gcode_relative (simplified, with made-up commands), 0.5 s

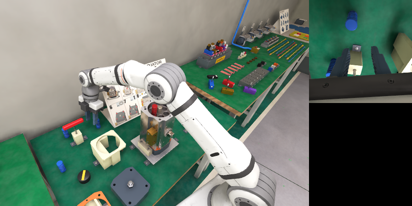R 670 300 838, -8 15 -99, -90 -43 1, 38. Base. Camera 59 390 1451, 61 -46 -65, -54 -84 8

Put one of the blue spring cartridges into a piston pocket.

G91 G1 X27.0 Y-26.7 Z-0.3 A-7.6 B-4.0 C0.3 S37.6
